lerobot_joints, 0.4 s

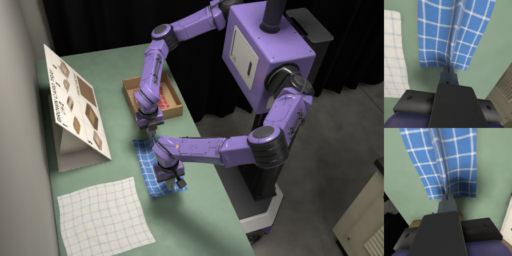R joints 65 14 100 84 -74 -112 14, 473 15 45, -6 0 -100, 100 0 -6, 3. L joints 110 48 44 104 -60 -70 -23, 470 254 44, -7 0 -100, -100 0 7, 2. Torso joints 762. Base. Camera 704 939 1185, -26 -60 -75, -94 33 7
{"right_j1.pos": 65.3, "right_j2.pos": 13.5, "right_j3.pos": 99.7, "right_j4.pos": 83.7, "right_j5.pos": -74.4, "right_j6.pos": -112.2, "right_j7.pos": 14.5, "right_grip.pos": 3, "left_j1.pos": 110.2, "left_j2.pos": 47.7, "left_j3.pos": 43.9, "left_j4.pos": 104.0, "left_j5.pos": -60.1, "left_j6.pos": -70.4, "left_j7.pos": -23.4, "left_grip.pos": 3, "t1.pos": 762.3, "forward.pos": 0.0, "left.pos": 0.0, "turn_left.pos": 0.0}

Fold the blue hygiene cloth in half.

{"right_j1.pos": 64.9, "right_j2.pos": 13.8, "right_j3.pos": 98.9, "right_j4.pos": 84.4, "right_j5.pos": -74.4, "right_j6.pos": -111.8, "right_j7.pos": 15.1, "right_grip.pos": 4, "left_j1.pos": 110.0, "left_j2.pos": 48.2, "left_j3.pos": 43.2, "left_j4.pos": 105.1, "left_j5.pos": -61.4, "left_j6.pos": -69.4, "left_j7.pos": -23.0, "left_grip.pos": 3, "t1.pos": 762.3, "forward.pos": 0.0, "left.pos": 0.0, "turn_left.pos": 0.0}
